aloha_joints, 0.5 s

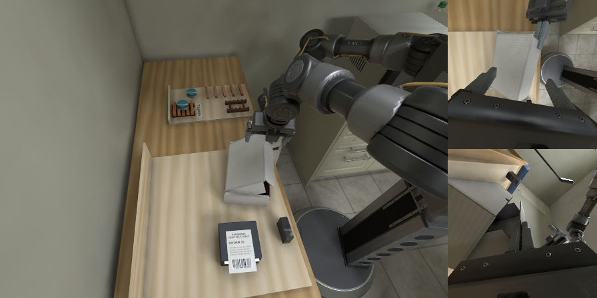R joints 70 45 -116 90 26 45 -73, 508 -118 1039, -1 100 0, -80 -1 60, 2. L joints 118 3 -116 90 -49 26 -86, 540 -25 1150, 4 -25 -97, -100 -1 -4, 102. Torso joints 836. Base. Camera 634 435 1680, 5 -61 -79, -100 -9 1
[2.060, 0.057, -2.026, 1.575, -0.858, 0.446, -1.501, 0.93, 1.222, 0.784, -2.025, 1.579, 0.450, 0.786, -1.277, 0.02, 0.836, 0.000, 0.000, 0.000]

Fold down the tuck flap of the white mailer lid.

[1.947, 0.003, -2.062, 1.529, -0.821, 0.353, -1.510, 0.97, 1.225, 0.784, -2.028, 1.580, 0.448, 0.784, -1.281, 0.00, 0.836, 0.000, 0.000, 0.000]
